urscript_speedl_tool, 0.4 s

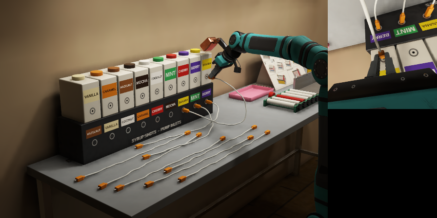R 225 488 2093, -49 76 44, -66 0 -75, 14. Camera 700, 0 30 95, 100 2 0

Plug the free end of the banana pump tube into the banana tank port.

speedl(in_tool([-0.033, -0.001, 0.026, 0.00, 0.00, 0.00]), a=5)
rq_move(237)
